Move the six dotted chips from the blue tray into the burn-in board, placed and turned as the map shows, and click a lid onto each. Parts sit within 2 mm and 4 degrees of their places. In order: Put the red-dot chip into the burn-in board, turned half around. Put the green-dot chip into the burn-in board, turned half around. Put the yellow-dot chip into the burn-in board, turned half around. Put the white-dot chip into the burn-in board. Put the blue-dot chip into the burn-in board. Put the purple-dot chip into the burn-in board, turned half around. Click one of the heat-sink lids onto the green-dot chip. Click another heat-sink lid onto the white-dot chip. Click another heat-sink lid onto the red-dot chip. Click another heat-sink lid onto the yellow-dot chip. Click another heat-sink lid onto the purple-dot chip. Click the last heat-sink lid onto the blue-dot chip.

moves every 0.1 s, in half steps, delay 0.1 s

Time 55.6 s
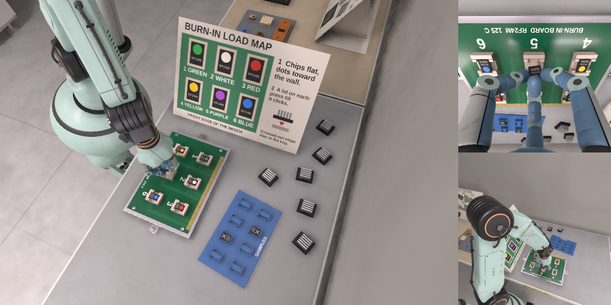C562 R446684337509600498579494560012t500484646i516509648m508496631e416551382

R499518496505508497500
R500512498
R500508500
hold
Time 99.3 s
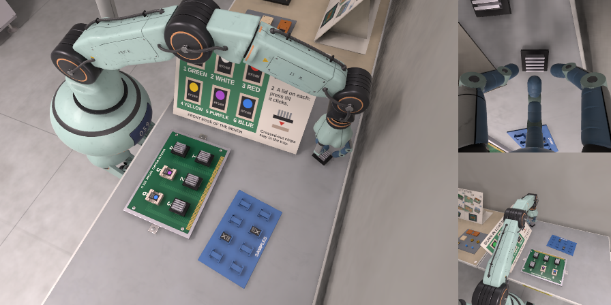C562 R555684350501600499522499403035t500466647i529517647m508496631e474602376

hold
R500516500
R500532498
R500532498
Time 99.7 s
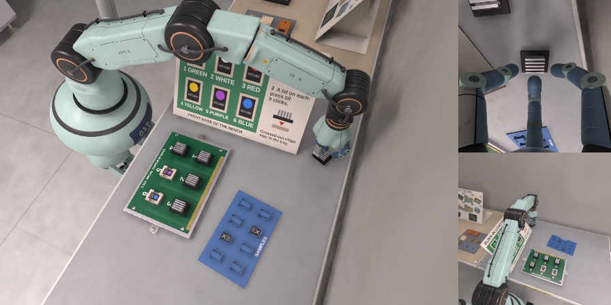C562 R555687350501600499522499403035t500466647i529517647m508496631e474602375

R500524498
R500514500
R498508500
hold
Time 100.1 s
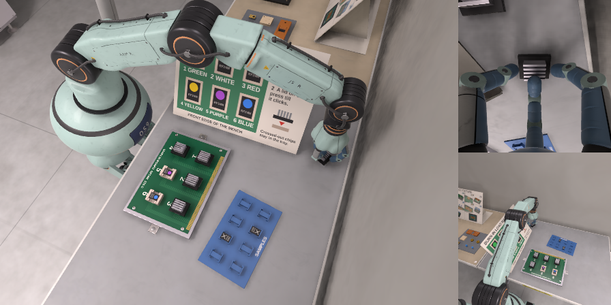C562 R555691350501600499522499403035t500466647i529517647m508496631e475604375

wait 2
Rt500504501i498498501
hold
Rt500505501i497498501
Rt500506500i496498500
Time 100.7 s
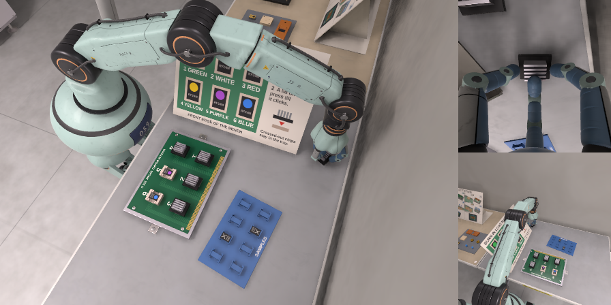C562 R555691350501600499522499403032t500469648i528516648m508496631e475604375

Rt500507499i495498500
Ri495497499
Ri495497499
Ri495497499
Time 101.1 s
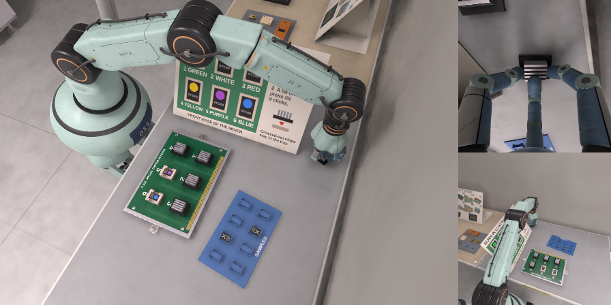C562 R555691350501600499522499403024t500476647i523514648m508496631e475604375

Rt500503499i495496498
Rt500504498i495496498
Rt500505498i495495498
Rt500505498i496494498
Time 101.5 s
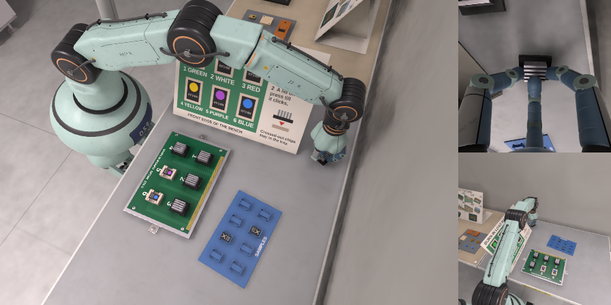C562 R555691350501600499522499403022t500476647i521513647m508496631e475604375

R500498500t500506498i496493498
R500482500
R498460498
R481430496500498500500
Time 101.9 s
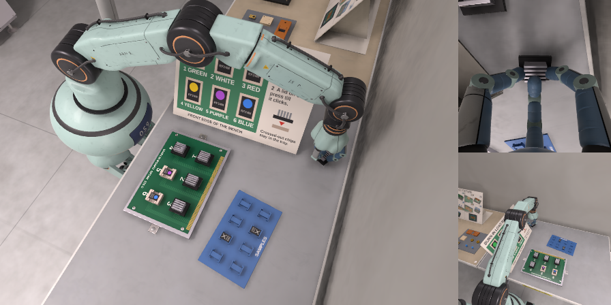C562 R555690350501600499522499403022t500477647i521513647m508496631e475603375

R460412494500496500500
R426422489500492500500
R397448485500488502500
R382476482500488502500
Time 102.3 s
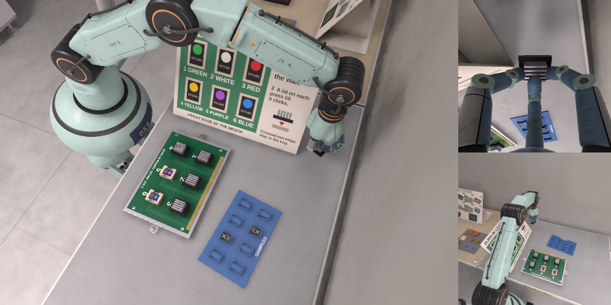C562 R549676349502600499525498403022t500477647i522513647m508496631e466587376

R375494481500486502500
R373502480500486502500
R373504482500486502500
R373504482500486502500
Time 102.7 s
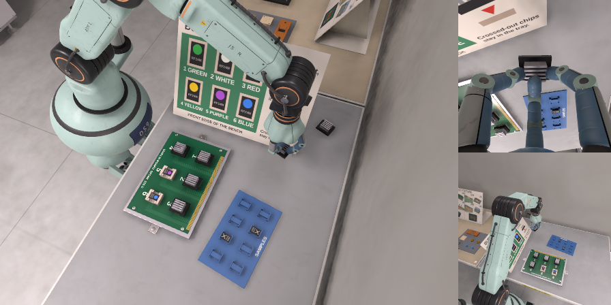C562 R519671345502600499535498407022t500477647i522513647m508496631e448568377

R373504480500486502500
R375504481500486502500
R375502481500486502500
R375502481498486502500
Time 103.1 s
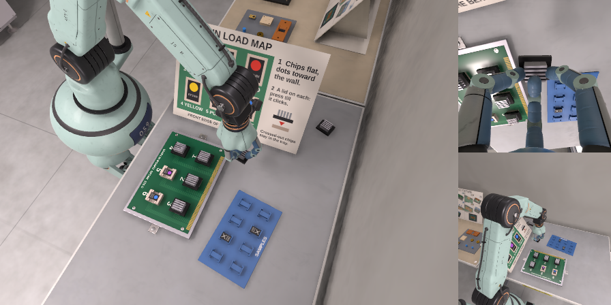C562 R491672341502600499545498411022t500477647i522513647m508496631e432557380

R375504479499486504500
R375506479501486504500
R377508481500486502500
R388512483498488502500
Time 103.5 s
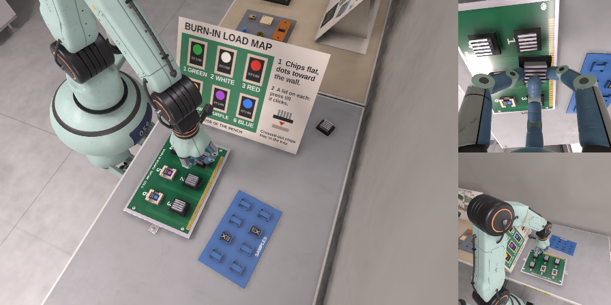C562 R464673338502600499555498416022t500477647i522513647m508496631e419551384

R409518485498490502500
R443522490500492502500
R472522494
R491514498
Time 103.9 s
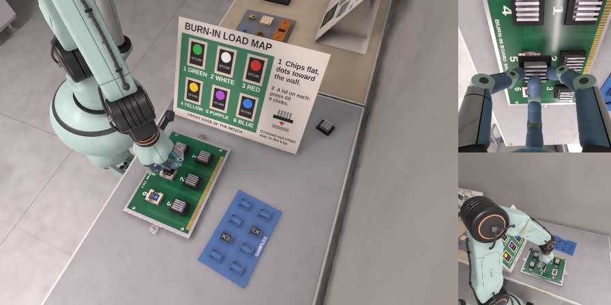C562 R444677335502600499561498421022t500477647i522513647m508496631e414549385

R498506500
hold
hold
R500512498500500498500
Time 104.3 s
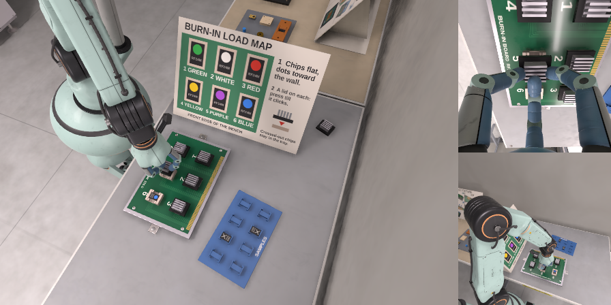C562 R443679335502600499561499421022t500477647i522513647m508496631e414550384

R498524498
R498528498502500498500
R498524500
R498518500500500498500
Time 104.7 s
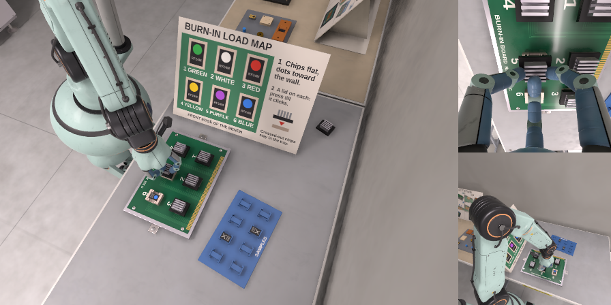C562 R443683335503600500562498421022t500477647i522513647m508496631e416551381

R500514500
R500512500
R500514500
R500514500
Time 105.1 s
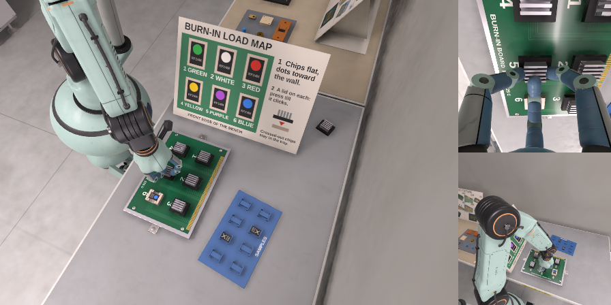C562 R442687335504600500561497421021t500477646i522513647m508496631e418552378

R500516500t500499500i498498499
Rt500499501
Ri498498500
R502508500
R502502500
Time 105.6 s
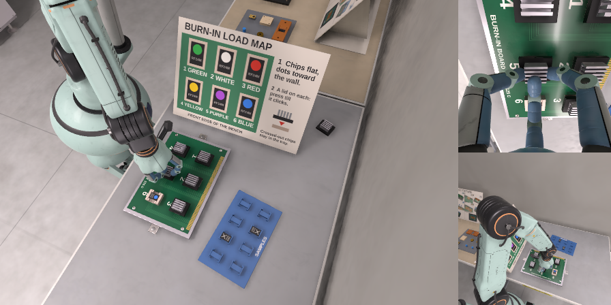C562 R442687335504600500562498421021t500478645i522513647m508496631e418552377

R500496500
R500492500
Rt500501500
hold
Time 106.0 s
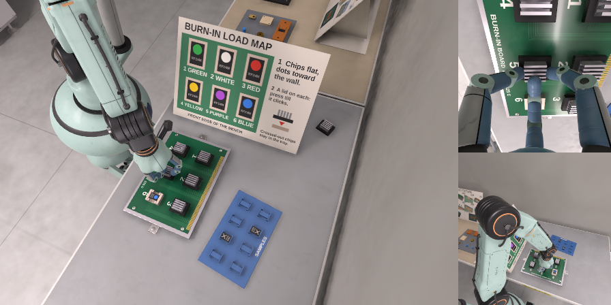C562 R442686335504600500561498421023t500476647i522514648m508496631e418552378

Ri499498500
hold
Rt500496500i503502500
Rt500497499
Rt500497499
Rt500496499i503501499
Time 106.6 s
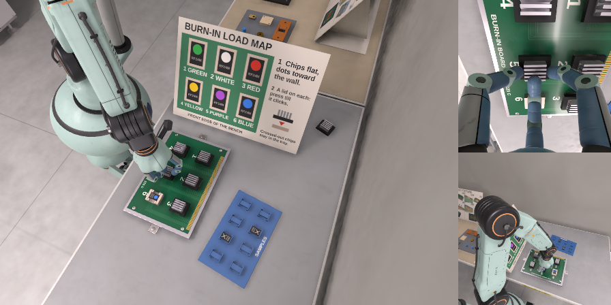C562 R442686335504600499561497421027t500473647i524515648m508496631e418552379

Rt500495500i503501499
Rt500494500
Ri504502500
Ri503501500
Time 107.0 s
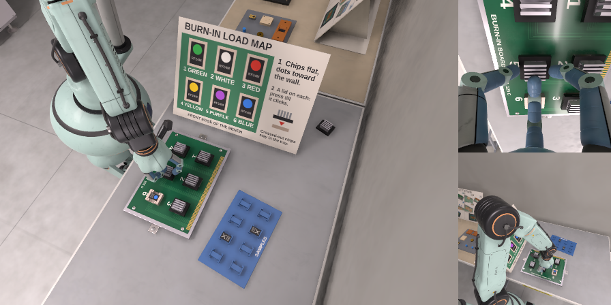C562 R442686335504600499561497421032t500467646i527516647m508496631e417552379

hold
hold
R502482500
R511464502
R550462504500496500500
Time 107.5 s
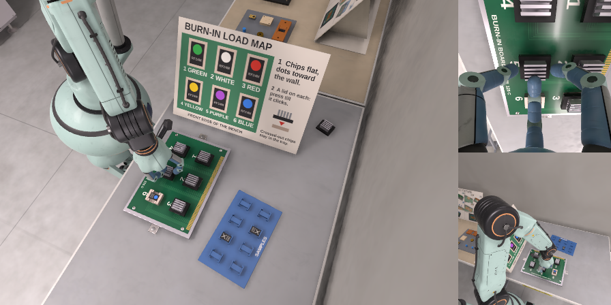C562 R442685335504600500561498421035t500466646i529517647m508496631e417551380

R591470507500492500500
R616484508498490500500
R624498508498488500500
R629504510498488500500
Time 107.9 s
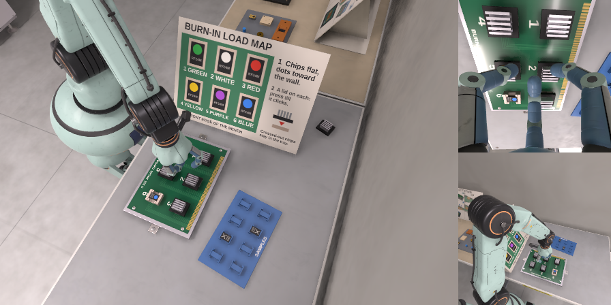C562 R459678336503600499565497424035t500466646i529517647m508496631e420552382

R629506511498488500500
R631508511498488500500
R631508511500488498500
R631508511500488498500
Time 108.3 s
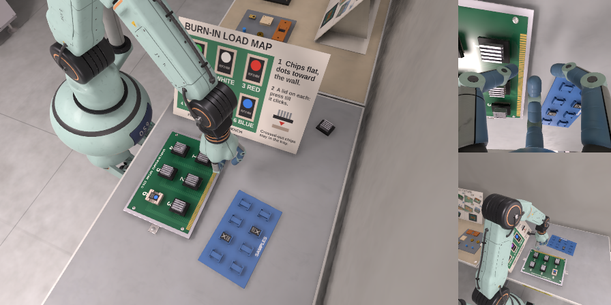C562 R484678337501600497571497430035t500466646i529517647m508495631e434559377

R631508509498488498500
R629508510498488498500
R629508510498488498500
R627508510498488498500
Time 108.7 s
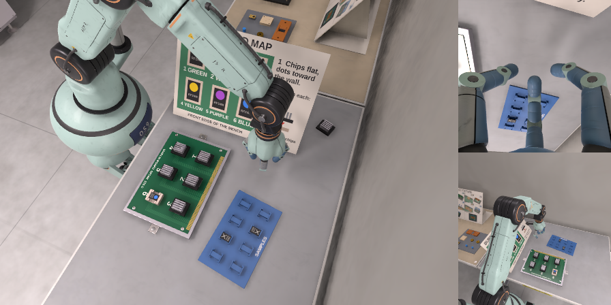C562 R516680339501600496578497437035t500466646i529517647m508496631e450571374

R629508511498488498500
R630508513498486498500
R627510522498480498500
R612510544500464498500
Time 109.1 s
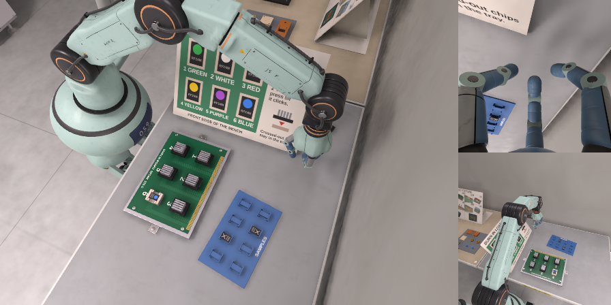C562 R544681342501600495584497445035t500466646i529517647m508495631e467590373

R596510570502446498500
R564510591504432499500
R532510602504424501500
R513508599506426501500
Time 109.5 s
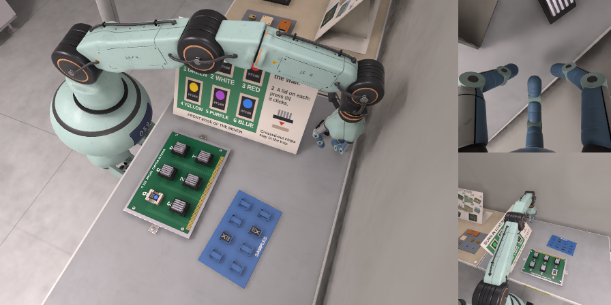C562 R564683355502600497598497479035t500466646i529517647m508495631e479612378

R504506585504438501500
R502504559502456502500
R502502536502474502500
R499500516502488502500
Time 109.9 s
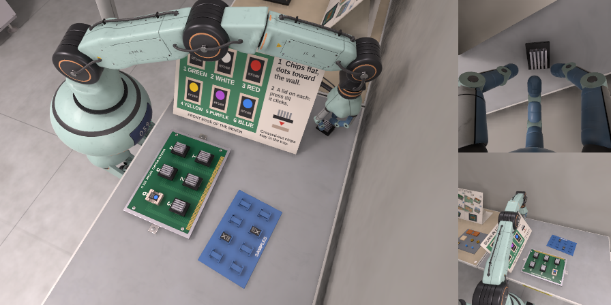C562 R566684374502600500597498526035t500466646i529517647m508495631e480611386

R499500504
hold
hold
R502516498
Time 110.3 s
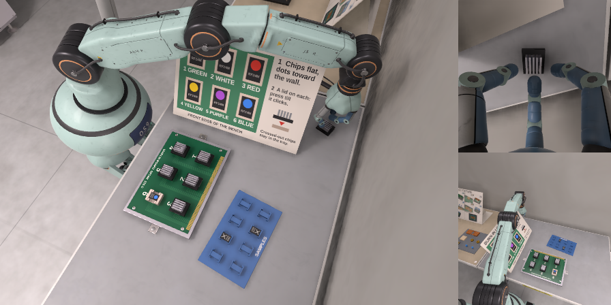C562 R566684376501600501595499531035t500466646i529517647m508495631e480611387

R501532496
R501534496
R502526498
R500514500
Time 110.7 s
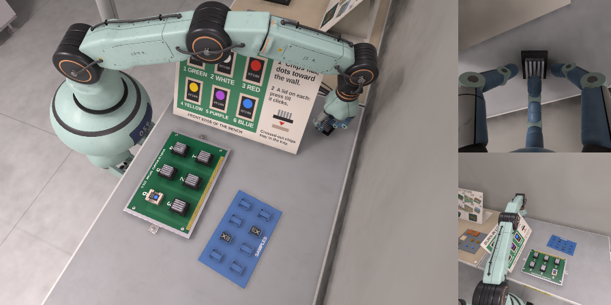C562 R566690375501600501595499531035t500466646i529517647m508495631e481613387

R500506500
hold
R500502500
hold
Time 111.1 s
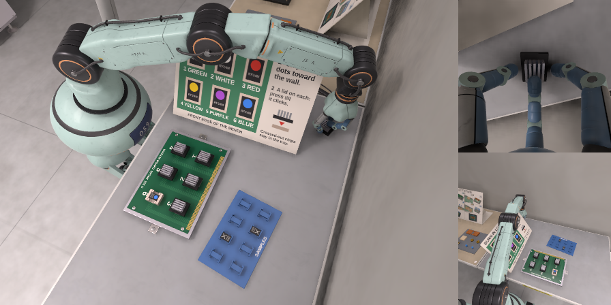C562 R566692375501600501595499531035t500466646i529517647m508495631e481614387

hold
Rt500503501i497498500
Ri498499501
Rt500503501i497499501
Rt500504501i497498501
Rt500505500i496498500
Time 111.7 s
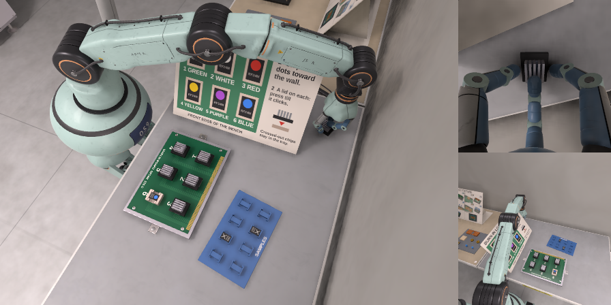C562 R566692375501600501595499531031t500469647i527516648m508495631e481614387

Rt500506500i496497500
Rt500507499i495497499
Rt500506499i495497499
Ri495497499
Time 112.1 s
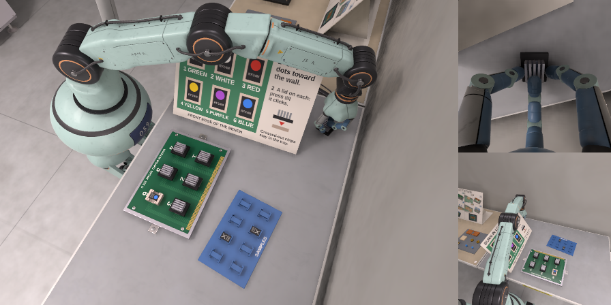C562 R566692375501600501595499531022t500476647i522513647m508495631e481614387

hold
Rt500503499i495497499
Rt500504499i495496498
R500496500t500505498i495496498
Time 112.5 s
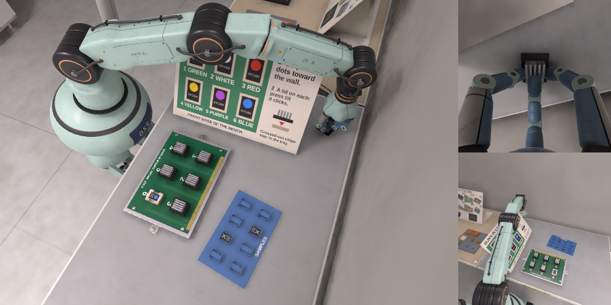C562 R566692375501600501595499531019t500478647i519512647m508495631e481614387

R500482498t500506498i496495498
R500468492500508500500i496494498
R498466464498534498500t500506498i497493498
R498474435495562497500
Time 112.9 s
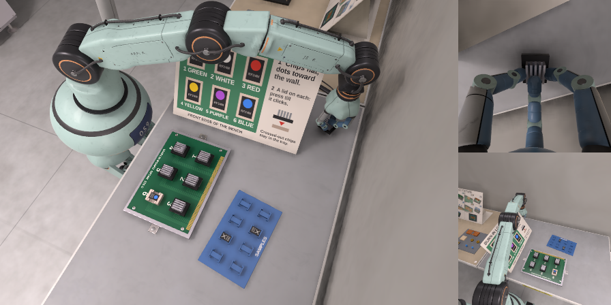C562 R566687374501600501597499525018t500479647i519512647m508496631e481613386

R497490419495578497500
R494504413493584497500
R485508409493584497500
R470506408493576497500
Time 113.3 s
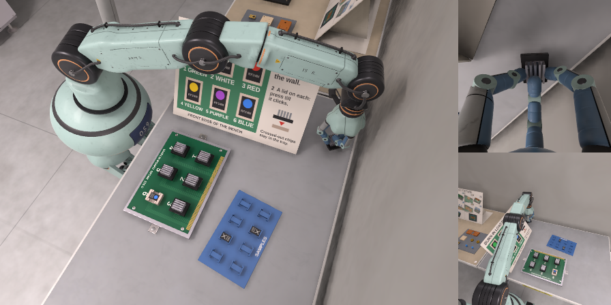C562 R565685358502600496597497474019t500480647i520512648m508495631e480614380

R444502418494552499500
R418496433496524501500
R397490450498496500500
R388486464502474500500
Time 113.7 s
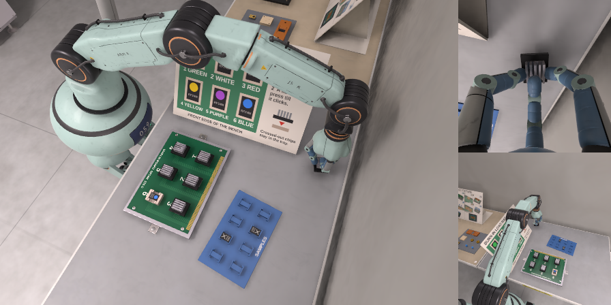C562 R553686340500600492579494438019t500480647i520512648m508495631e473603373

R384484473502464502500
R382486476502460502500
R385486477502460502500
R385486477503460503500
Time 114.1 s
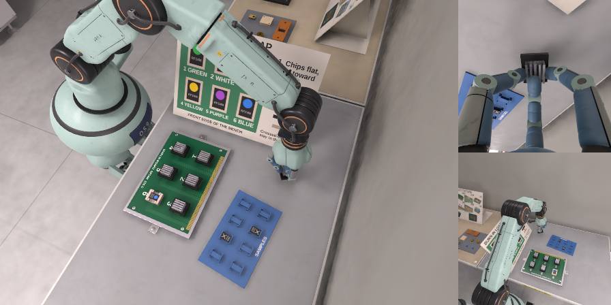C562 R525683333504600493592494462019t500480647i520512648m508495631e458580371

R387486479503460503500
R385486477503458503500
R385486477503460503500
R387486477503460503500
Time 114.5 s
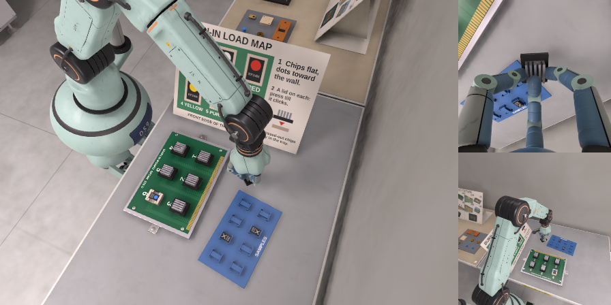C562 R503680329505600495599495488019t500480647i520511648m508495631e443566371

R385486477503460505500
R385488477503460505500
R385488477501460504500
R385486477501460504500
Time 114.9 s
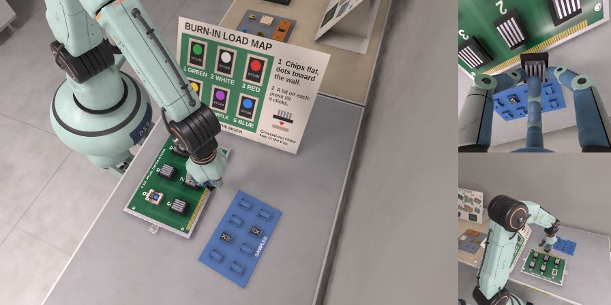C562 R475677324504600499597496522019t500480647i520511648m508495631e430558373

R385486477501460506500
R387490479503460505500
R395502479503462503500
R412512482501470504500
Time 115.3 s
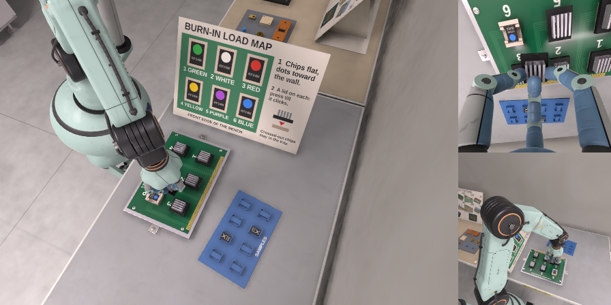C562 R450674320503600501586497550019t500480647i520511648m508495631e419553375

R443520490499480504500
R474524495501490504500
R493516497
R500506498
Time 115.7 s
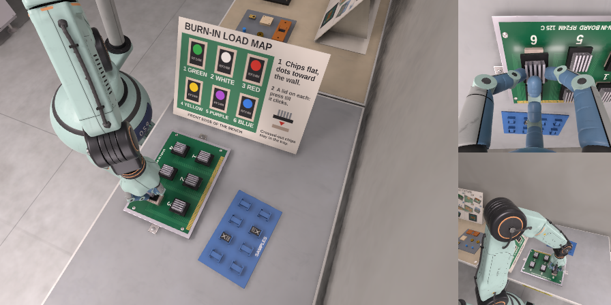C562 R439679318501600502579498561019t500480647i520511648m508495631e417553373

hold
hold
R500512498500504500500
R500524498502506500500
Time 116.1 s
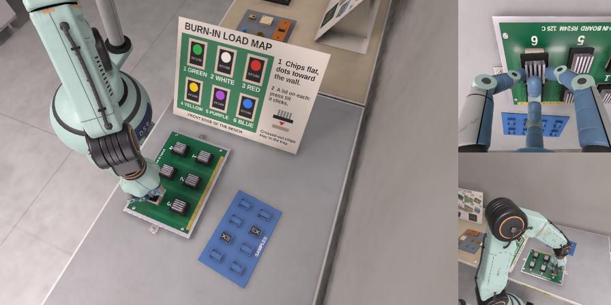C562 R439679318501600502579498561019t500480647i520511648m508495631e417553373

R500528498504506499500
R500524498
R500518500
R500514502500500498500
